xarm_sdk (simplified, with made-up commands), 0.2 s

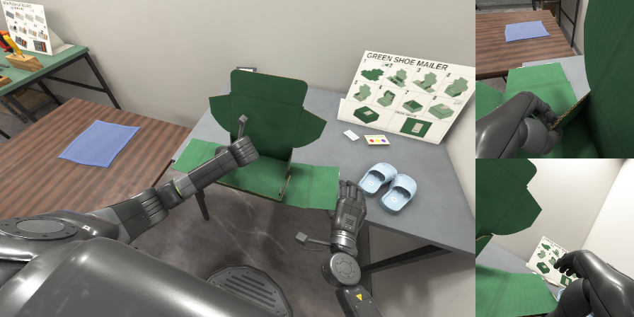R 438 -169 68, 81 1 -59, 58 -11 81, 86, tips 15 -4 124, 21 96 125, 4 96 125, -12 97 122, -28 97 106. L 503 214 37, 54 -13 -83, 11 -97 22, 0, tips 17 -43 123, 19 -57 125, 4 -55 125, -12 -46 119, -28 -53 109. Base. Head 20 51. Camera 68 25 625, 58 22 -79, 35 -94 -1
right.set_servo_cartesian([438.4, -169.2, 68.3, 126.0, -5.4, 87.0])
right.set_gripper_position(758)
right.move_thumb(15.2, -4.1, 124.3)
right.move_index(20.9, 96.5, 125.4)
right.move_middle(3.9, 96.5, 125.3)
right.move_ring(-12.4, 97.0, 121.6)
right.move_little(-28.2, 97.2, 106.1)
left.set_servo_cartesian([502.8, 214.2, 37.4, 165.0, -30.7, 14.2])
left.set_gripper_position(0)
left.move_thumb(16.8, -42.7, 122.5)
left.move_index(19.2, -56.5, 124.5)
left.move_middle(3.9, -55.2, 124.9)
left.move_ring(-11.8, -46.0, 119.0)
left.move_little(-27.8, -52.8, 109.1)
base.move(0.0, 0.0, 0.0)
head.move(20.5, 50.9)

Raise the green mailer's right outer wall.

right.set_servo_cartesian([442.4, -164.8, 104.2, 130.0, -12.0, 86.9])
right.set_gripper_position(743)
right.move_thumb(15.4, -2.3, 124.5)
right.move_ring(-12.4, 97.1, 121.6)
right.move_little(-27.3, 96.8, 105.9)
left.set_servo_cartesian([503.0, 212.1, 23.0, 164.2, -29.4, 13.8])
left.move_thumb(21.1, -79.8, 99.7)
left.move_index(19.8, -34.9, 114.8)
left.move_middle(4.7, -43.2, 119.2)
left.move_ring(-12.1, -46.2, 119.0)
left.move_little(-27.7, -52.8, 109.1)
base.move(0.1, 0.0, 0.0)
head.move(20.6, 50.8)
